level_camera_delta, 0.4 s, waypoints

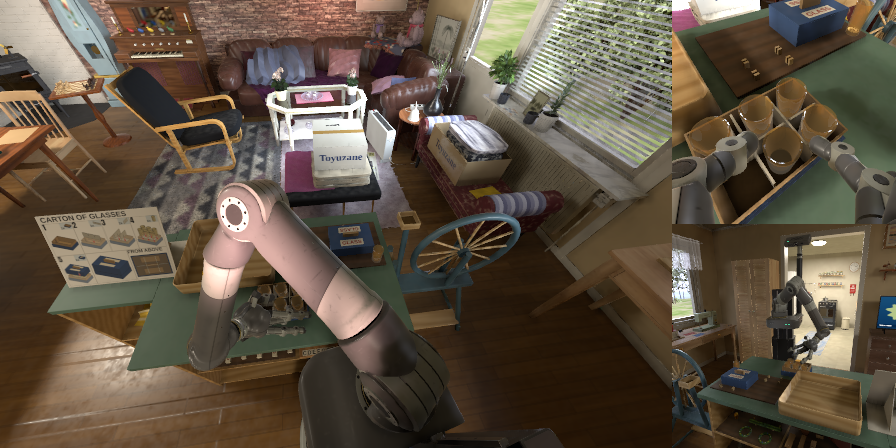R -199 823 345, 40 64 65, 86 -1 -52, 55, tips 0 -40 176, 30 118 162, 0 38 178, -30 120 161. Base. Camera 914, 0 75 66, 100 0 0

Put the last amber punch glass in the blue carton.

R525466519496497502507t500496500i500505495m500503500r500505496 B500500500
